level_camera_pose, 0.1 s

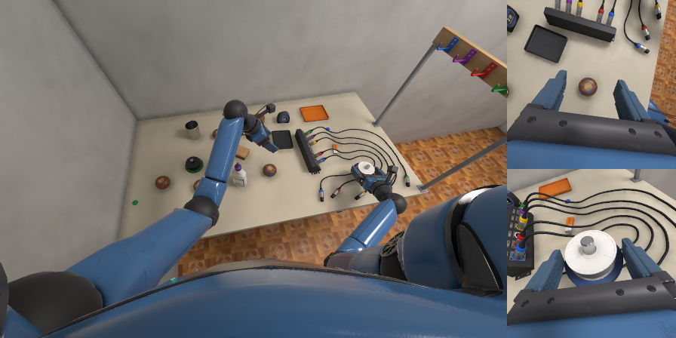R 498 738 445, 5 45 89, 100 0 -5, 92. L 68 600 497, 55 82 16, 28 0 -96, 75. Base. Camera 831, 0 85 52, 100 0 0
R624684361505545589600500495092 L517650374555582516528500404075 B500500500

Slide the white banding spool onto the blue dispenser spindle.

R624684361505545589600500495078 B513450549
